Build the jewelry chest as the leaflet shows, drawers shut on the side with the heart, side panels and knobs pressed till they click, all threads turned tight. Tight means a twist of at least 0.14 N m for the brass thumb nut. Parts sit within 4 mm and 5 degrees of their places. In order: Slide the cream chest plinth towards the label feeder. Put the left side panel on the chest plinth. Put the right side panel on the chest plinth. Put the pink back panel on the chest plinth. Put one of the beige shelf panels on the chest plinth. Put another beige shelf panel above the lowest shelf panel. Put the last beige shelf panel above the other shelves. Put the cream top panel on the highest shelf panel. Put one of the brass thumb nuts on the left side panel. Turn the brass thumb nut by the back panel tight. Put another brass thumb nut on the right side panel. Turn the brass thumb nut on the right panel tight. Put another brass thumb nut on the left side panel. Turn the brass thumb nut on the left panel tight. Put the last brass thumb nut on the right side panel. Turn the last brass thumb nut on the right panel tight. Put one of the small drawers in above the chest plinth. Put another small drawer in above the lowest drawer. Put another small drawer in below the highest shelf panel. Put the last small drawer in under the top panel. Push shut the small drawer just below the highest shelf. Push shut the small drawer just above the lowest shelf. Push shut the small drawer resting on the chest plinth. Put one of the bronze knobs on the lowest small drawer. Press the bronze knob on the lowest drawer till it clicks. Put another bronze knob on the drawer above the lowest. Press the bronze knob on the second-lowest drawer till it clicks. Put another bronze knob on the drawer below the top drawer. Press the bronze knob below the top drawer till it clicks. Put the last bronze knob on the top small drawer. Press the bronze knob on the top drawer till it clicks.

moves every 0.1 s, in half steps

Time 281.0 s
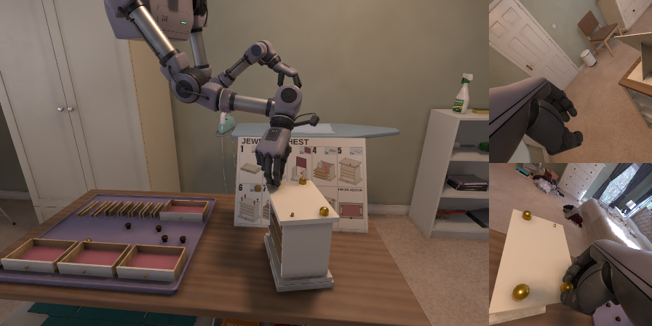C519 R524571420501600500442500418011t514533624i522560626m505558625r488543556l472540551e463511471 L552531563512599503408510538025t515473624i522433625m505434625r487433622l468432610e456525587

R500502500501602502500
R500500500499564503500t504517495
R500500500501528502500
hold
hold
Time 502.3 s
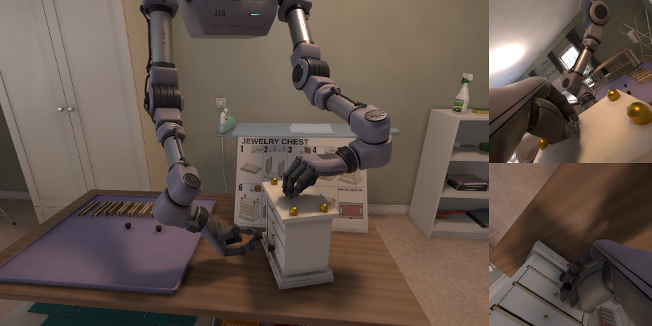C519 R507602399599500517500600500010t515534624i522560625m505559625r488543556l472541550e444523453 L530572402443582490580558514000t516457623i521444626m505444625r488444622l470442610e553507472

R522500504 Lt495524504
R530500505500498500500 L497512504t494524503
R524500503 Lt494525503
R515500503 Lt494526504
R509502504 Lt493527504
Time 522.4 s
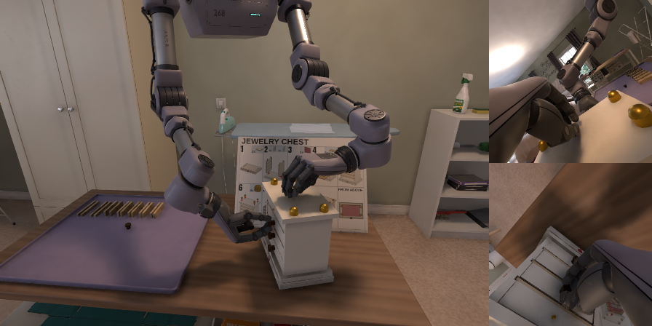C519 R515593400599501517500600500009t515532624i521556625m505555625r488543556l472541551e446524460 L530571402443582490580558513001t516460623i521444626m505444625r488444622l470442610e553507472

Rt500501500i500499500m500499500
Rt500499500i500501500m500501500
R505500502m500501500
Rt500500499i500501499m500501499
Rt500499500i500501500m500502500
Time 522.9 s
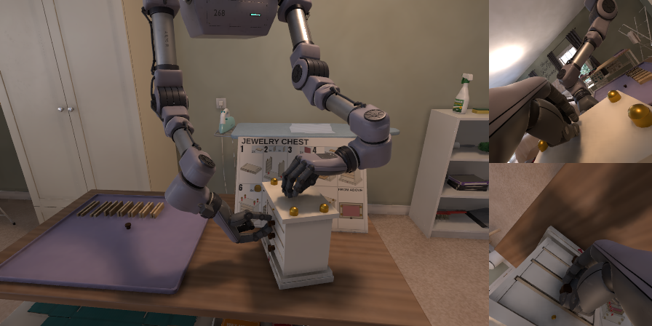C519 R515593400599501517500600500013t514529625i521558625m505557625r488543556l472541551e447524460 L530571402443582490580558513001t516460623i521444626m505444625r488444622l470442610e553507472

Rt500496500i500505500m500505500
Rt501493500i501511500m500512500r500498504l500498503
Rt501495500i501509500m500510500r500497506l501497505
Rt500499500i500505500r500498507l501498506
Rt500502500m500505501r500499506l500499505
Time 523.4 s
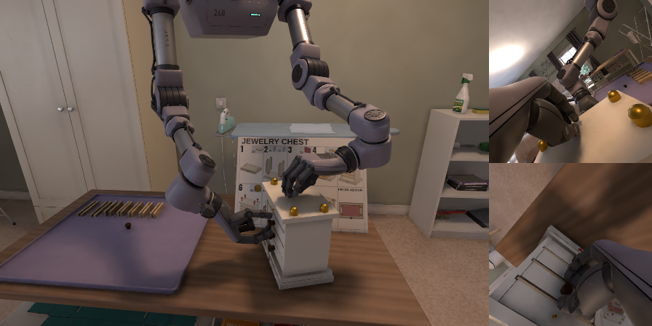C519 R515593400599500517500600500028t515524624i522568625m505565624r489540563l473538557e447524460 L530571402443582490580558513001t516460623i521444626m505444625r488444622l470442610e553507472

hold
R498502501t500502500m500505502r500500502
R496502500m500505502
R487500498m500505502
R478500496
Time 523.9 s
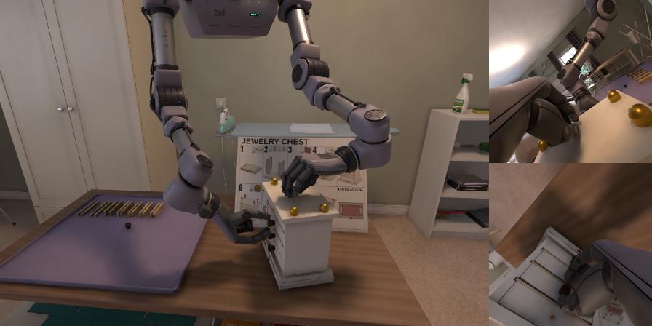C519 R513593399599500517500600500028t515526624i522568625m505570626r489540566l473538559e446524460 L530571402443582490580558513001t516460623i521444626m505444625r488444622l470442610e553507472

R475500495m500499500
Rm500497499
hold
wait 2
Rt500502500i500498500m500499500
Rt500505500i500495500m500495500
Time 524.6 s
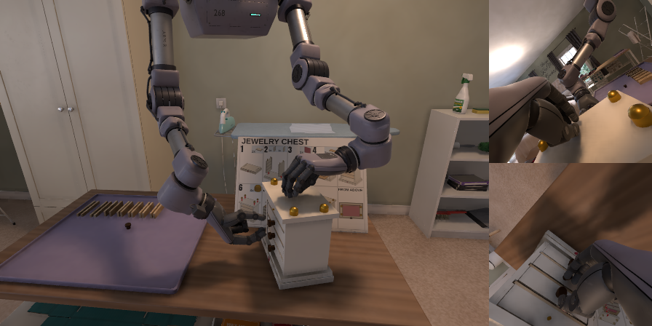C519 R511593399599500517500600500027t515526624i522568625m505568625r489540566l473538559e444524460 L530571402443582490580558513001t516460623i521444626m505444625r488444622l470442610e553507472

Rt500505500i500495500
Rt500505500i499495500m500495500
Rt500505500i499495500m500495500
Rt500504500i499495500m500495500
Rt500505500i500495500m500495500
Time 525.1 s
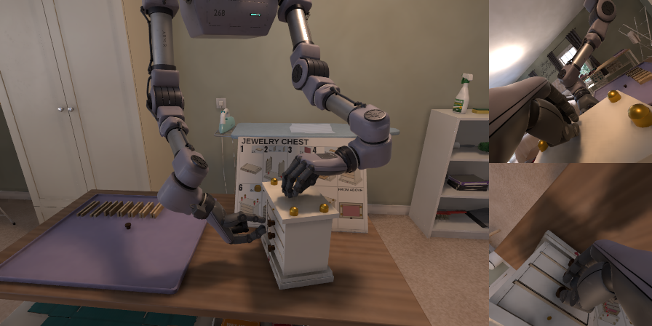C519 R511593399599500517500600500010t515534625i522559626m505560625r489540566l473538559e444524460 L530571402443582490580558513001t516460623i521444626m505444625r488444622l470442610e553507472

Rt500506498i500496499m500497499
Rt500501500i500498500m500499500
Rt500502499i500498499m500498499
Rt501509497i500495498m500495498r500500498l500500499
R501494506t500499500i500499500m500501500r500500501l500500501
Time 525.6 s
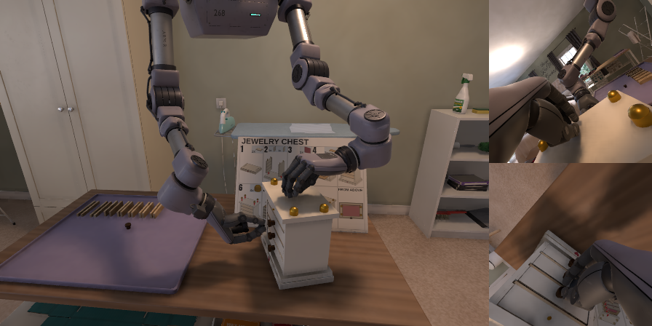C519 R511593399599500517500600500000t515541623i521554624m505555624r489540565l473538559e444524460 L530571402443582490580558513001t516460623i521444626m505444625r488444622l470442610e553507472

R505488513t500503499i500498500m500499500r500500499l500500499
R509490513t501507498i500496499m500497499r500501498l500500498
R512496505t501510497i500495498m500495498r500500497
R513498502t500495502i500503501m500502501r500500502l500500502
R517496502t500494502
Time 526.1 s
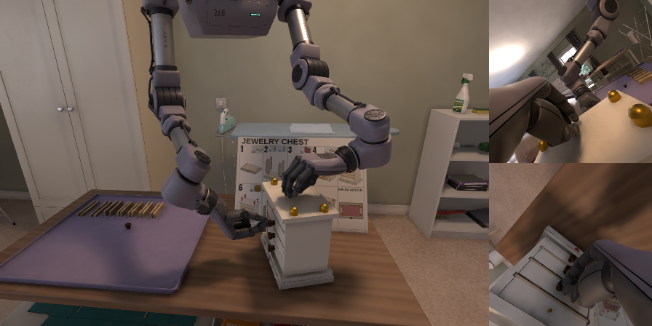C519 R513592401599501517499600500000t515543623i521553624m505553624r489540563l473538558e444525463 L530571402443582490580558513001t516460623i521444626m505444625r488444622l470442610e553507472

R522494504l500500502
R528494505i500504502
R528494505i500505501
Ri501506502
Ri501508502
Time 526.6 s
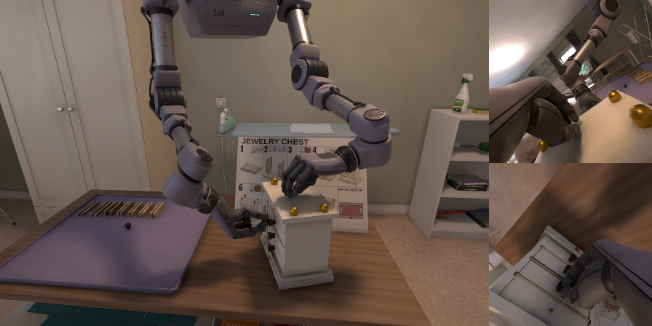C519 R513591401599502517498600499001t515538624i521551623m505556625r489540566l473538560e445525464 L530571402443582490581558513002t516460623i521444626m505444625r488444622l470442610e553507472

Ri501509503
Rt500498500i501511503m500502500 Lt491529503
R515498503t500495500i501515503m500506500
R503502501t500491500i502520503m500509500
R497502499t500489500i502525502m500510500
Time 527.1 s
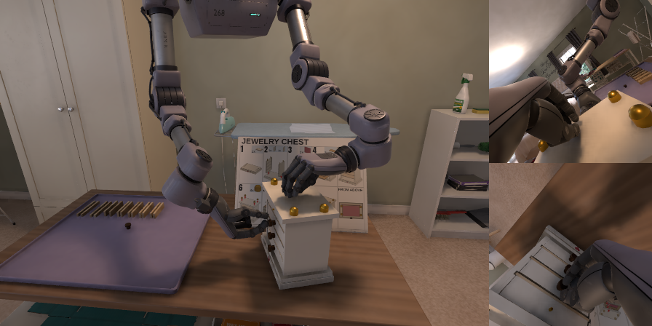C519 R513591401599501517499600500012t515533624i521558624m505561625r489540566l473538560e444525463 L530571402443582490580558513001t516460623i521444626m505444625r488444622l470442610e553507472

R490502498t500491500i502525501m500508500
R469500494i500503499
R446500493499498503500i499493500
R430498497493494513500i499490500
R422496503485490524500
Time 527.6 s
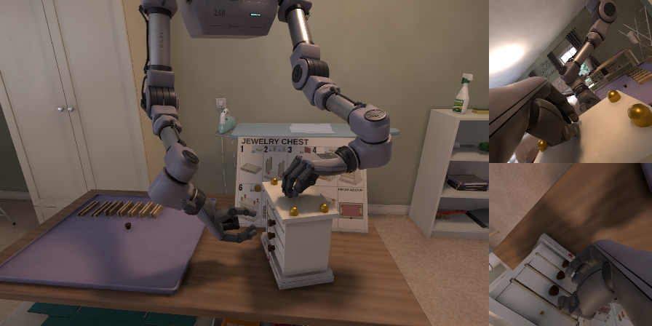C519 R503591400598505519496600498031t515524624i523572626m505569625r489540566l473538560e437525463 L530571402443582490580558513001t515459623i521444626m505444625r488444622l470442610e553507472

R420494511481488528500 Lt492531503
R419494518481486528500
R422494524483486527500
R421494526481488528500
R422496528483488527500
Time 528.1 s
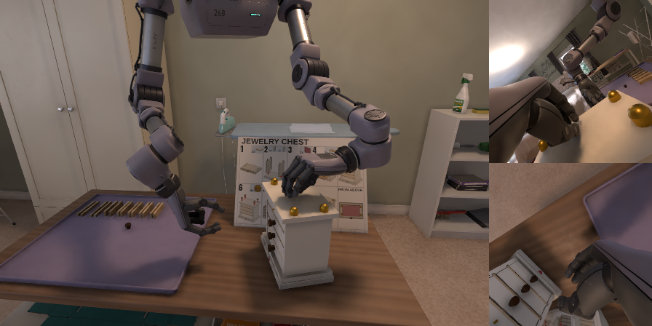C519 R482591405590534526471593479030t515524624i523570625m505569625r489540566l473538560e424523474 L530571402443581490580558513001t516460623i521444626m505444625r488444622l470442610e553507472

R422496533483486527500
R422496533482486530500
R423498534482488530500
R426498535481488528500
R426500535483488527500
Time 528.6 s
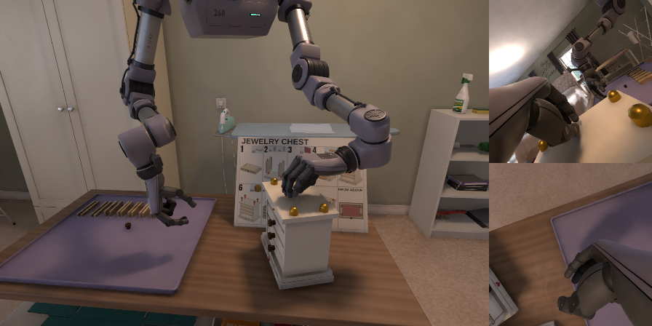C519 R460591414574561528451578460030t515524624i523570625m505569625r489540566l473538560e413519487 L530571402443581490580558513001t516460623i521444626m505444625r488444622l470442610e553507472

R427500537483488527500
R427502537481486528500
R426504540482486530500
R426504540482488530500
R428506539482488530500
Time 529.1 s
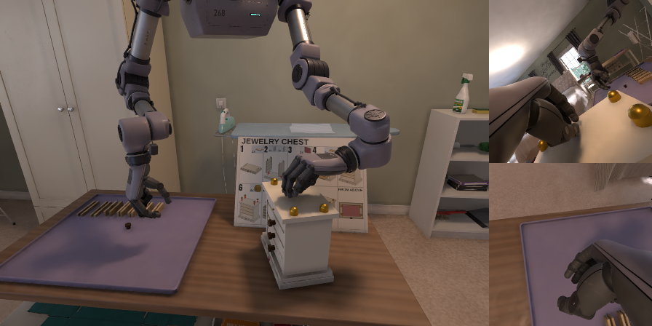C519 R442592422554580525440558445030t515524624i523570625m505569625r489540566l473538560e405512500 L530571402443581490580558513001t515460623i521444626m505444625r488444622l470442610e553507472

R427508542482488530500
R430512542481488528500
R430514542481488528500
R431518541481488528500
R433522540482488530500
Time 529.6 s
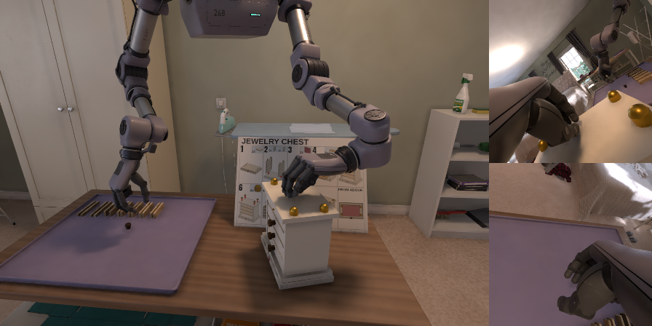C519 R420595434526596514436528428030t515524624i523570625m505569625r489540566l473538560e401503514 L530571402443581490580558513001t516460623i521444626m505444625r488444622l470442610e553507472

R437530539482488530500
R441538538481488528500
R459548529484490525500
R477552517487492518500
R494536506492496511500
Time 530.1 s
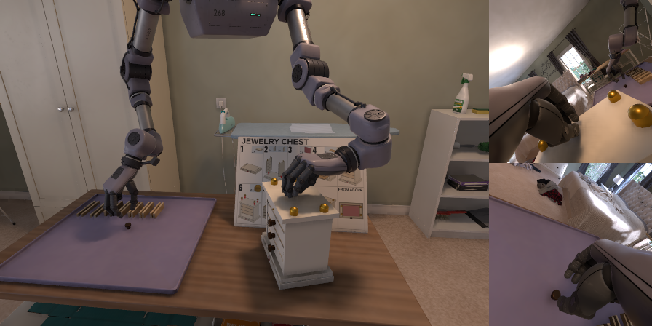C519 R406606441502600501440502420030t515524624i523570625m505569625r489540566l473538560e404503518 L530571402443582490580558513001t515460623i521444626m505444625r488444622l470442610e553507472

hold
hold
hold
hold
R500514500 Lt492530503
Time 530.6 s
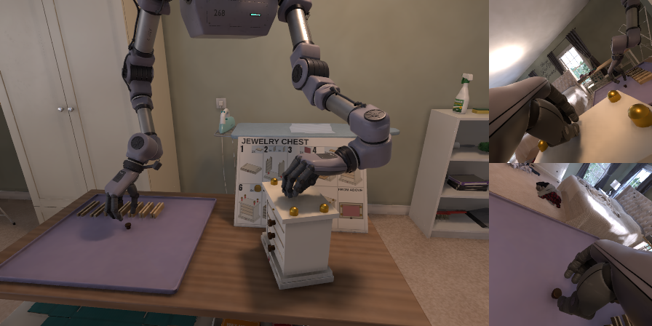C519 R406608441500600500440500420030t515524624i523570625m505569625r489540566l473538560e405503517 L530571402443582490580558513001t515460623i521444626m505444625r488444622l470442610e553507472

R500528500
R500532500
R498530501 Lt492530504
R500526500
R500518500
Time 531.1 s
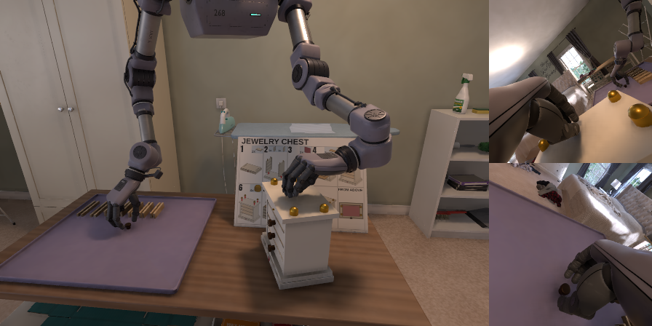C519 R406615441500600500440500420030t515524624i523570625m505569625r489540566l473538560e408507514 L530571402443582490580558513000t516459624i521444626m505444625r488444622l470442610e553507472

R500508500
hold
Lt492531502
Lt492532502
Rt500501500i500498500m500499500
Rt500504500i500495500m500496500
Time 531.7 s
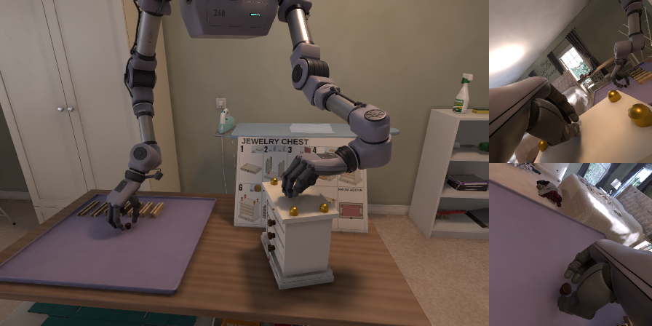C519 R406616441500600500440500420029t515525624i522569625m505569625r489540566l473538560e408508513 L530571402443582490580558513001t516460623i521444626m505444625r488444622l470442610e553507472

Ri500495500 Lt492531503
Rt500504500i499495500m500496500 Lt492530503
Rt500504500i499495500m500496500
Rt500504500i499495500m500496500
Rt500504500i499494500m500496500
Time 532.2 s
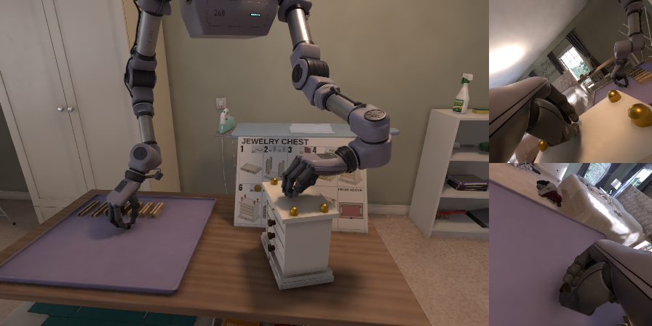C519 R406616441500600500440500420016t515530624i522561626m505562625r489540566l473538560e408508513 L530571402443582490580558513001t516459623i521444626m505444625r488444622l470442610e553507472

Rt500504500i499494500m500496500
Rt500499500i500499499m500496500
Rt500499500i500500499m500496500
R499502503m500495500
Rt500504499i500498500m500501500
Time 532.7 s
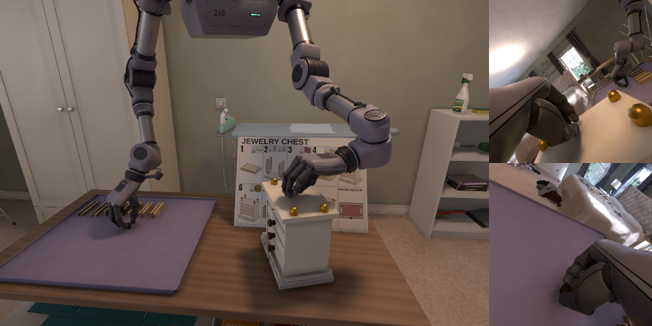C519 R406616441500600500440500420013t515530625i522559625m505557626r489540566l473538560e408508513 L530571402443582490580558513001t516460623i521444626m505444625r488444622l470442610e553507472

Rt501509498i500496499m500499499r500500499l500500499
Rt501512497i500494499m500497498r500500497l500500497 Lt491530503
Rt501508498i500495498
Rr500500497l500500497
Rr500500497l500500498
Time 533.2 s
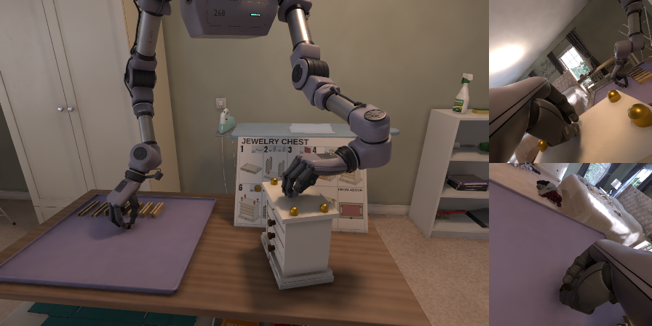C519 R406616441500600500440500420011t515532624i521559625m505558625r489540563l473538556e408508513 L530571402443582490580558513001t515459623i521444626m505444625r488444622l470442610e553507472

Rl500500498
Rr500500497l500500498
R500496500 Lt492530503
R500478500500498496500t500507498r500501497l500501498
R504458498500498491500
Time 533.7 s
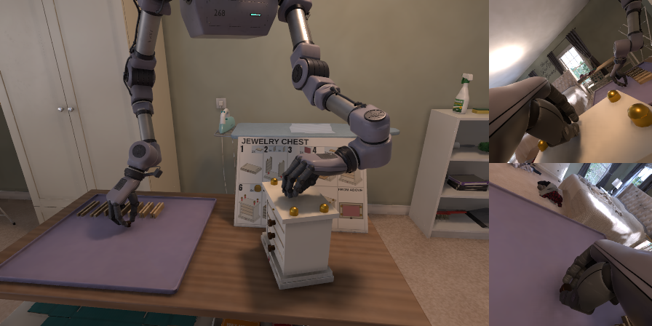C519 R406613441502600500441501419011t515532624i521559625m505558625r488541558l473538553e407507514 L530571402443582490580558513001t515459623i521444626m505444625r488444622l470442610e553507472

R516444487499496482500 Lt492531503
R537440476498494471500r500501499l500501499
R554446466497492465500
R564454463498490462500
R572462457497490461500
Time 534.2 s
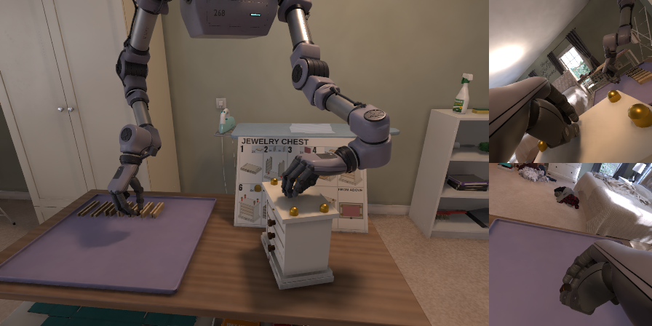C519 R420599434529596500449515416011t515532624i521558625m505558625r488542557l472539552e400500517 L530571402443581490580558513001t515460623i521444626m505444625r488444622l470442610e553507472

R575466458498492462500
R577472457498492462500
R577476457498492462500t501509498m500496498r500501499l500501499
R577478457498492462500t501510498i500494499
R578480458498490462500t502511497i500494498m500495498
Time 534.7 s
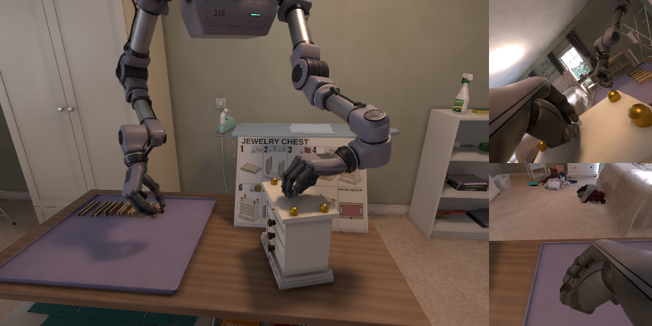C519 R439593423557582500461528412011t515532624i521559625m505557625r488543556l472540551e401504512 L530571402443582490580558513001t515460623i521444626m505444625r488444622l470442610e553507472

R579482457498490462500 Lt492531504
R579484457498492462500 Lt492530504
R582486458500492462500t501510497
R583488460500490462500
R583488460498490462500
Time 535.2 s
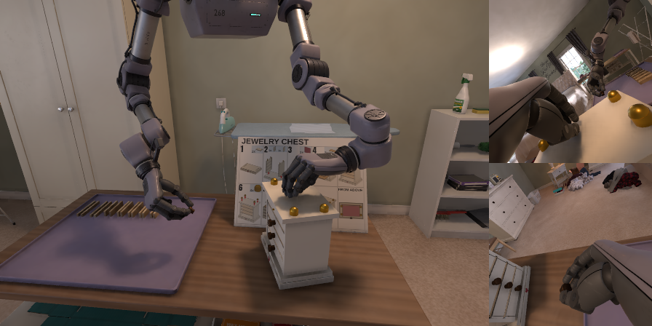C519 R462588412582558505480536409010t515533624i521559625m505557625r488543556l472540551e406512501 L530571402443582490580558513000t516459624i521444626m505444625r488444622l470442610e553507472

R581490461498492462500
R584494462500492462500 Lt492531503
R586496465501490463500
R587494467501490463500
R589496471500490462500
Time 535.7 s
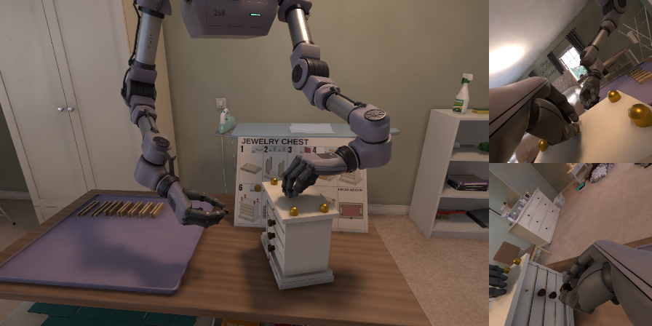C519 R488584402597523512502538407010t515533624i521558625m505557625r488543556l472540551e415520486 L530571402443582490580558513001t516459624i521444626m505444625r488444622l470442610e553507472

R588498473499490464500
R581500482498492467500 Lt492532503
R570502492499494473500
R556502502500496484500 Lt492532502
R530504505501496493500
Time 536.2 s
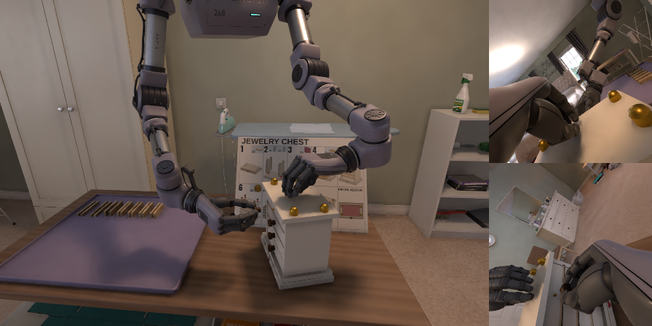C519 R507582399599501517516534407010t515533624i521558625m505557625r488543556l472540551e429524472 L530571402443582490580558513001t516460623i521444626m505444625r488444622l470442610e553507472

R511502503501498497500t500509497m500496498 Lt491531502
Rt500507498i500495499m500497499 Lt492531503
hold
hold
Rm500497498 Lt492530504
